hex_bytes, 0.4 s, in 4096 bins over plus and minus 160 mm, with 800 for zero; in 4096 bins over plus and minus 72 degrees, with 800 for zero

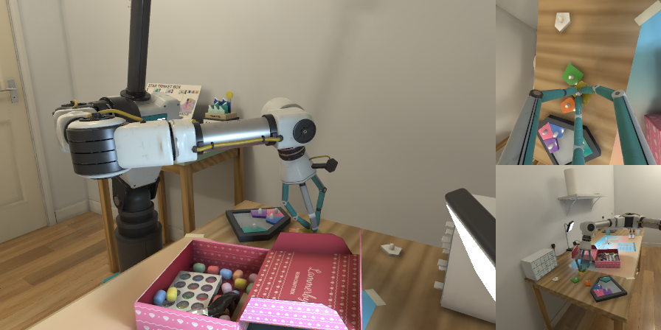R 156 397 801, 29 94 18, -78 34 -52, 8, tips 0 -10 199, 10 5 199, -9 5 199. Camera 462, 0 29 96, 100 1 0

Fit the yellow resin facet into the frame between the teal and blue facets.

49281F7F57FA63132DFFF800800800800800800800800800
